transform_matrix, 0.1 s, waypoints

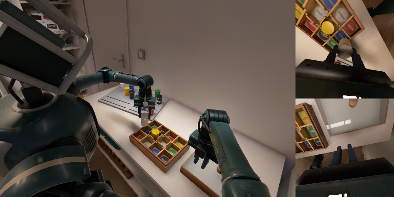R 469 -223 1012, 0 0 -100, 26 -97 0, 20. L 426 141 991, 0 1 -100, -77 64 1, 43. Base. Camera 127 -414 1500, 42 74 -53, 88 -48 2
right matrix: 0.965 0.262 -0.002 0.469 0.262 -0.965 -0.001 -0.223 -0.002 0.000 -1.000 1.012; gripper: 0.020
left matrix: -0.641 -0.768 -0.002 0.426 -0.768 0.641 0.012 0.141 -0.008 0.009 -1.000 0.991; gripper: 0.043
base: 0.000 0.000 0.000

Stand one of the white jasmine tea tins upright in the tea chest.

right matrix: 0.967 0.255 0.001 0.469 0.255 -0.967 -0.002 -0.223 0.000 0.002 -1.000 1.012
left matrix: -0.695 -0.719 -0.005 0.398 -0.719 0.695 0.005 0.060 -0.001 0.007 -1.000 0.999; gripper: 0.033
base: -0.001 0.000 0.000
